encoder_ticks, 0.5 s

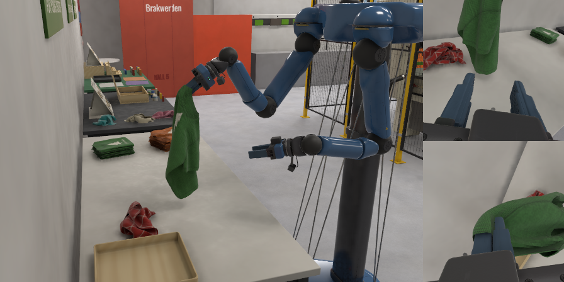R joints -21 40 104 -17 -93 72, 704 -48 496, 80 -1 -60, -53 -50 -69, 6. L joints 4 -22 124 59 -48 -59, 468 100 277, 77 -59 -24, -61 -80 0, 50. Torso joints 789. Base. Camera 1054 1439 800, -28 -91 -31, -96 30 0
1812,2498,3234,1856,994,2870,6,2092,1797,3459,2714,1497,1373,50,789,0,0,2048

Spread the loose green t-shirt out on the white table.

1819,2510,3205,1862,1011,2870,0,2091,1798,3459,2713,1497,1374,50,789,-12,0,2048
